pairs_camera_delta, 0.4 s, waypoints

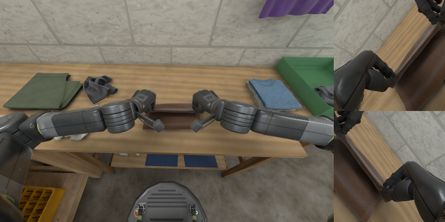R 127 -12 525, 0 31 95, -37 -88 29, 0, tips 15 37 125, 22 53 126, 3 52 126, -13 47 122, -28 49 109. L -69 -13 525, 0 31 95, -38 88 -29, 0, tips 15 -38 125, 21 -51 126, 5 -50 125, -13 -47 121, -27 -49 110. Base. Head 0 46. Camera 1272, 0 -59 -81

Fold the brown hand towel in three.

R: position x=+0 y=+34 z=+9 rotation rx=+0.0 ry=+0.1 rz=+0.0 thumb thumb_x=+4 thumb_y=+33 thumb_z=-16 index index_x=-3 index_y=-19 index_z=-9 middle middle_x=+1 middle_y=-10 middle_z=-5 ring ring_x=+0 ring_y=+1 ring_z=+0 little little_x=+0 little_y=+0 little_z=+0 | L: position x=+0 y=+34 z=+9 rotation rx=-0.1 ry=-0.1 rz=+0.0 thumb thumb_x=+4 thumb_y=-31 thumb_z=-14 index index_x=-1 index_y=+19 index_z=-8 middle middle_x=+0 middle_y=+7 middle_z=-4 ring ring_x=+0 ring_y=+0 ring_z=+0 little little_x=+0 little_y=+0 little_z=+0 | base forward=+0 left=+0 turn_left=+0.0 | head pan=-0.2 tilt=+0.0
